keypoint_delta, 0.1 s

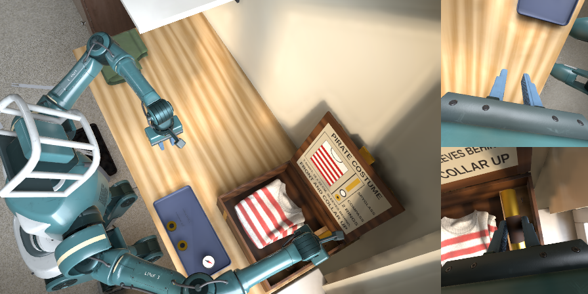R 362 1158 234, 40 89 23, 50 -1 -87, 27. L -124 1121 553, 1 100 0, -88 1 -48, 28. Base. Camera 1284, 5 90 44, 100 -5 0

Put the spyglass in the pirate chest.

R513521504507500492497500505 L500500500
